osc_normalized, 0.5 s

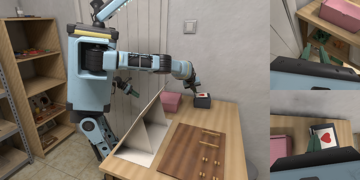R 677 25 907, 49 32 -81, 84 -41 35, 0. L 283 225 819, 79 -21 -58, -27 -96 0, 30. Base. Camera 66 -1059 1418, 14 91 -39, 99 -16 -3

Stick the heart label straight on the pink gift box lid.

[-0.003, 0.005, 0.001, 0.000, 0.000, 0.000, 1.00, 0.000, 0.000, 0.000, 0.000, 0.000, 0.000, 0.46, 0.000, 0.000, 0.000]
